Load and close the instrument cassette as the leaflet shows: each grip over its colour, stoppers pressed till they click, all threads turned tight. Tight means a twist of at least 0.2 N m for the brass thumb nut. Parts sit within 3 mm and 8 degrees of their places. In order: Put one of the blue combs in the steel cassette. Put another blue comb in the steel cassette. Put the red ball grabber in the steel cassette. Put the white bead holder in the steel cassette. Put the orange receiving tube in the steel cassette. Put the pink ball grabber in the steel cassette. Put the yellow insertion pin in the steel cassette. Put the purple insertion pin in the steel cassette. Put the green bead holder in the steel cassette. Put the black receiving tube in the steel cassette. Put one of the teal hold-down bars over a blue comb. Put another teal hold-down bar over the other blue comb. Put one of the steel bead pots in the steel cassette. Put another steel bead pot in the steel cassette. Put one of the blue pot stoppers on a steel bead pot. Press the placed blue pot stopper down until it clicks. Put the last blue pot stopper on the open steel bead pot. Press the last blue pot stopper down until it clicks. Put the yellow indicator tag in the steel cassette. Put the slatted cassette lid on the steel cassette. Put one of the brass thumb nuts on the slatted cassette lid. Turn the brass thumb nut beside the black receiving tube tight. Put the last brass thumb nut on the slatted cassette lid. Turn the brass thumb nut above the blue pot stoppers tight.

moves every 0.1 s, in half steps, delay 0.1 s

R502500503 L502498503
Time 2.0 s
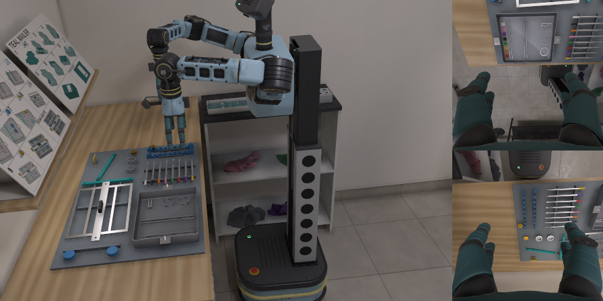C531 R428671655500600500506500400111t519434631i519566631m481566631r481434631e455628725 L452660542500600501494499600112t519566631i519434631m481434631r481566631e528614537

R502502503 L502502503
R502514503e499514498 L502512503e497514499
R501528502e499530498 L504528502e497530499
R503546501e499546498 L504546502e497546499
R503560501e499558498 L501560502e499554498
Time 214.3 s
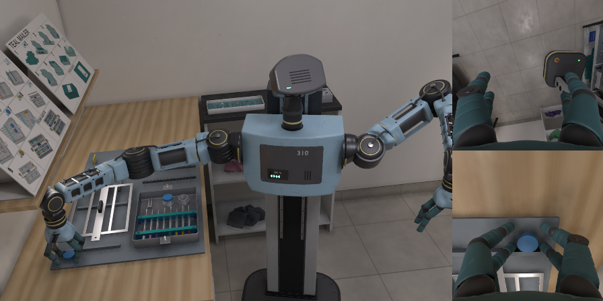C531 R361738497500600500400500491039t519472631i519527631m481528631r481472631e415689551 L642716489500600500401500517112t519566631i519434631m481434631r481566631e657652564

Rr500505500
Rt500504499i500495499m500495499r500505499
R503498501t500501500i500499500m500498500r500503500
R502498496
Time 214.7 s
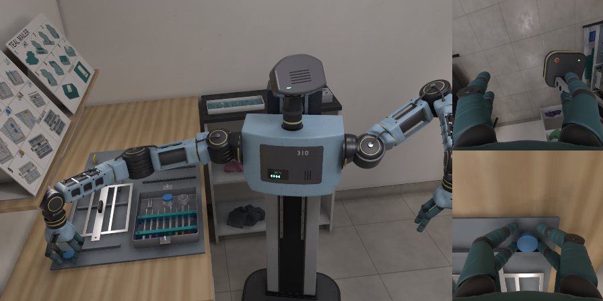C531 R361738497500600500400500491025t519479631i519521631m481523631r481477631e415689551 L642716489500600500401500517112t519566631i519434631m481434631r481566631e657652564

R503498491i500501500m500498499r500503500
R504498485m500497499
R504498485t500496500i500504500m500500499r500500499
R502498489m500501499r500499499
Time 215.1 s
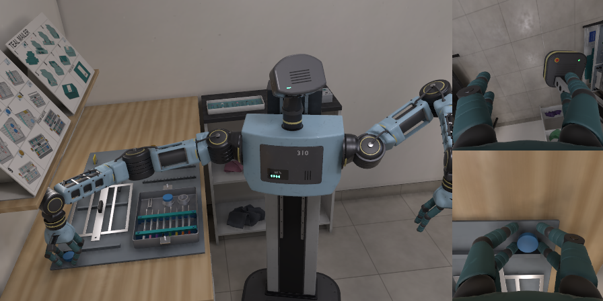C531 R362738495500600500400500491028t519478631i519522631m481523631r481477631e416689549 L642716489500600500401500517112t519566631i519434631m481434631r481566631e657652564

R501498494500500500500
Rr500499500
Rm500501500
R502498506
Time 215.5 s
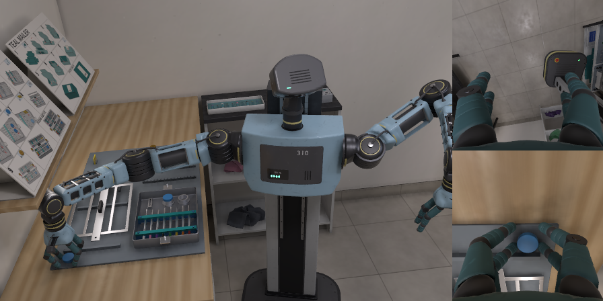C531 R362738494500600500400500491034t519475631i519525631m481524631r481476631e416689548 L642716489500600500401500517112t519566631i519434631m481434631r481566631e657652564

R501498512
R500498517
R500498517
hold
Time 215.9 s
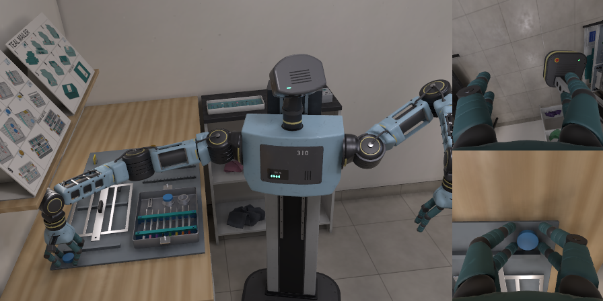C531 R361738496500600500400500491034t519475631i519525631m481525631r481475631e416689549 L642716489500600500401500517112t519566631i519434631m481434631r481566631e657652564

hold
hold
hold
Rt500503499i500496499m500498500r500503499
Rt500507498i500489497m500491498r500510498
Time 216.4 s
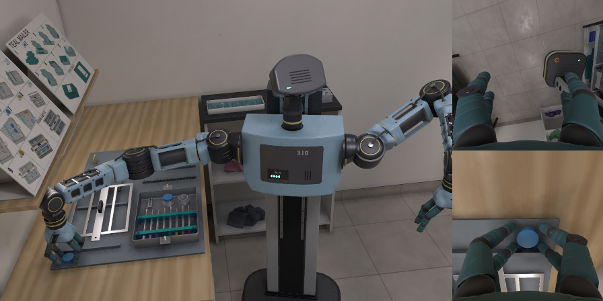C531 R361738496500600500400500491033t519475631i519524631m481525631r481476631e416689550 L642716489500600500401500517112t519566631i519434631m481434631r481566631e657652564

Rt500505500i500495500m500496500r500504500
Rt500504501i500497501m500497501r500503501
Rt500503501i500498501m500498501r500502501
Rt500505500i500496501m500497501r500504501
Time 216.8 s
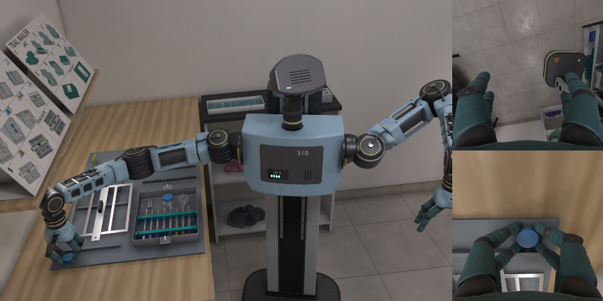C531 R361738497500600500400500491021t519481631i519518631m481520631r481481631e416689550 L642716489500600500401500517112t519566631i519434631m481434631r481566631e657652564

Rt500506500i500495500m500496500r500505500
Rt500505500i500495500m500495500r500505500
Rt500505500i500499500m500497500r500500499
Rt500503498i500494498m500494498r500506498
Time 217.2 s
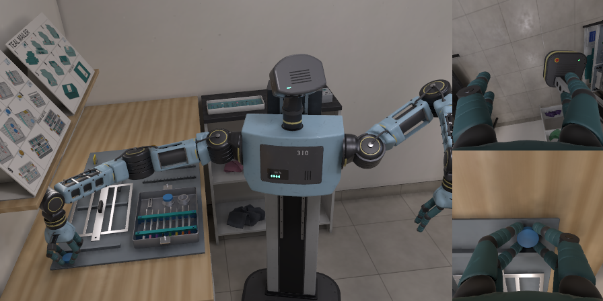C531 R361738497500600500400500491013t519486632i519516632m481517631r481484632e416689550 L642716489500600500401500517112t519566631i519434631m481434631r481566631e657652564

Rt500508496i500486494m500487495r500515494
Rt499512494i500478490m500479491r500522491
R502494503i500479490m500480491r500521491
R504484502499500503500t499511495r500519491
